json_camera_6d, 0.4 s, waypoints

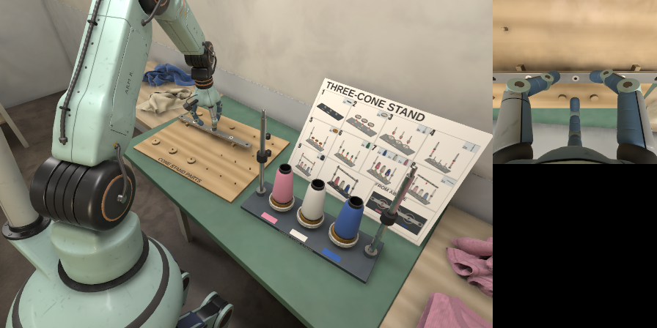R -130 -152 1004, 4 71 70, -41 -63 66, 53, tips 0 -35 146, 30 17 146, -30 17 146. Base. Camera 1397, -1 -75 -66
{"arm": {"position": [-0.130, -0.152, 1.004], "rotation": [-0.909, 0.320, -0.267, -0.414, -0.625, 0.661], "gripper": 0.053, "thumb": [0.000, -0.035, 0.146], "index": [0.030, 0.017, 0.146], "middle": [-0.030, 0.017, 0.146]}, "base": [0.000, 0.000, 0.000]}

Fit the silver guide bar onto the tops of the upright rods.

{"arm": {"position": [-0.130, -0.131, 1.028], "rotation": [-0.909, 0.315, -0.272, -0.414, -0.626, 0.661], "gripper": 0.054, "thumb": [0.000, -0.035, 0.146], "index": [0.029, 0.018, 0.147], "middle": [-0.031, 0.018, 0.146]}, "base": [0.000, 0.000, 0.000]}
